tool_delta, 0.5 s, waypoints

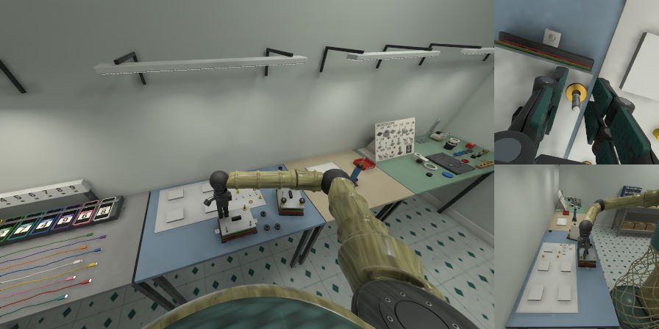R -128 741 509, -3 100 -1, -30 0 96, 32. Base. Camera 830, 0 64 77, 100 0 0

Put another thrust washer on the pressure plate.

R501499485500500500501 B500500500
